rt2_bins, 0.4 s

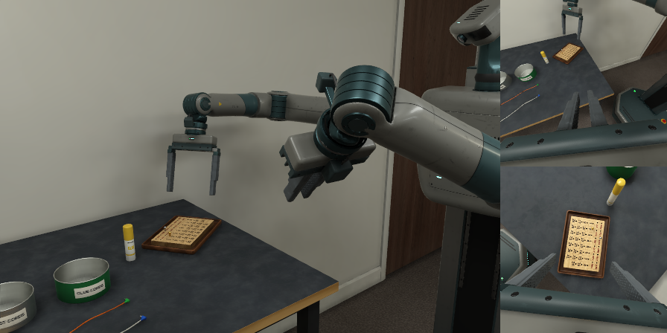R 496 -656 123, 28 16 -95, 50 -87 0, 128. L 676 -85 295, -31 -66 -69, -93 36 7, 20. Camera 1237 386 545, -66 -70 -27, -72 69 -2

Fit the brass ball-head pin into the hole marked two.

0 128 128 129 128 128 128 1 128 128 128 128 128 128 216
